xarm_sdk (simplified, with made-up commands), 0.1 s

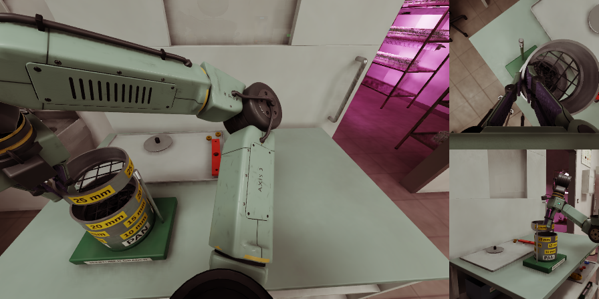R 432 291 243, 21 29 -94, 81 -58 0, 8. Base. Head -3 40. Camera 241 -4 489, 76 -4 -64, -5 -100 0
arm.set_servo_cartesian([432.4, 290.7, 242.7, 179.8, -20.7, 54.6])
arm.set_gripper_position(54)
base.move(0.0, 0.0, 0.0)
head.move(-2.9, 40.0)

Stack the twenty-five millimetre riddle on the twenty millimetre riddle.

arm.set_servo_cartesian([416.3, 288.2, 236.0, 179.7, -20.6, 55.1])
arm.set_gripper_position(0)
head.move(-3.0, 40.0)
